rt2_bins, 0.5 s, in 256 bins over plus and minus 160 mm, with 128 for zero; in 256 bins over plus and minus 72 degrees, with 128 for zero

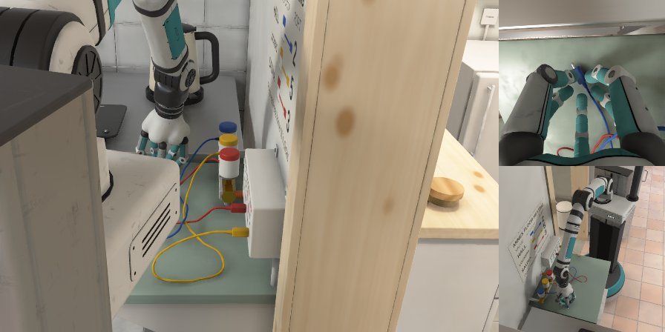R 733 144 33, 17 20 -96, -62 -74 -26, 27, tips 0 -22 147, 20 -7 146, 13 18 147, -13 17 147, -20 -7 146. Base. Camera -324 -282 625, 87 18 -46, 23 -97 6

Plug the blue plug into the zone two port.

0 130 130 121 128 127 120 211 128 128 128 128 128 128 128 128 128 128 128 128 128 128 128 128 128 128
